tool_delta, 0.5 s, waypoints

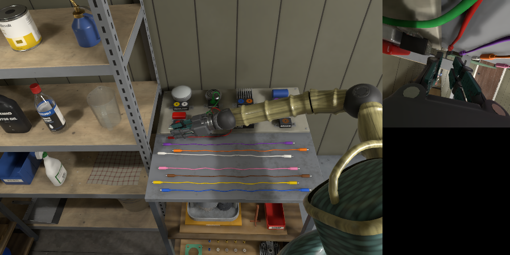R -147 973 885, -94 32 8, -8 1 -100, 25. Base. Camera 1845, -6 73 68, 100 9 0

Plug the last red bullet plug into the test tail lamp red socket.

R512503520508505503497 B500500500
